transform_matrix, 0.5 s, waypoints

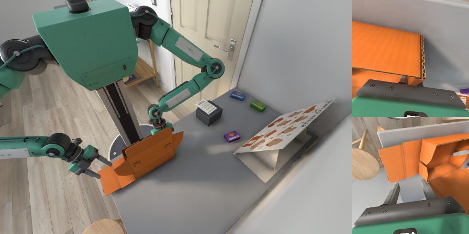R 414 -229 895, 40 37 -84, -12 93 35, 59. L 436 91 801, 55 -5 -83, 3 100 -3, 9. Base. Camera 848 -106 1557, -56 35 -75, 58 81 -5
right matrix: -0.908 -0.117 0.402 0.414 0.043 0.929 0.368 -0.229 -0.416 0.351 -0.839 0.895; gripper: 0.059
left matrix: -0.836 0.032 0.548 0.436 0.008 0.999 -0.046 0.091 -0.549 -0.035 -0.835 0.801; gripper: 0.009
base: 0.000 0.000 0.000

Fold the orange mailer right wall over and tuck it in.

right matrix: -0.960 -0.135 0.244 0.418 0.044 0.791 0.611 -0.296 -0.275 0.597 -0.753 0.889
left matrix: -0.838 0.031 0.545 0.436 -0.059 0.987 -0.148 0.094 -0.543 -0.156 -0.825 0.801; gripper: 0.000
